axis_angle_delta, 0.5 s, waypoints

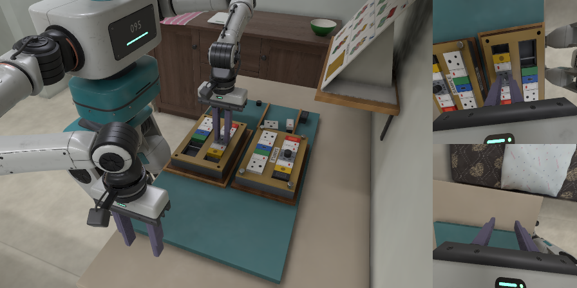R 407 -427 102, 1 0 -100, -100 -3 -1, 56. L 413 -17 84, 0 0 -100, -100 -3 0, 20. Base. Camera 683 -689 658, -30 71 -64, 92 39 0

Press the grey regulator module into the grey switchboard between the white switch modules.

right position: 0.1 -0.1 -0.1; rotation: 0.06 0.78 -0.63 0.4
left position: 0.0 0.0 -1.0; rotation: 0.03 0.10 0.99 0.7
base: 0.0 0.0 0.0
